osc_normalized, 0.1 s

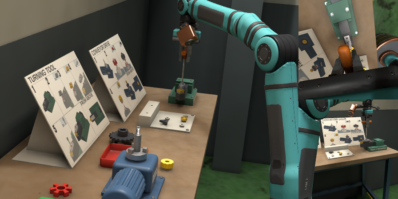R 595 -487 205, 0 1 -100, -100 -9 0, 19. Camera 85 1523 643, 30 -91 -29, -94 -33 7

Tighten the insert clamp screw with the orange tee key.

[0.000, 0.002, -0.013, 0.000, 0.000, 0.000, 0.99]
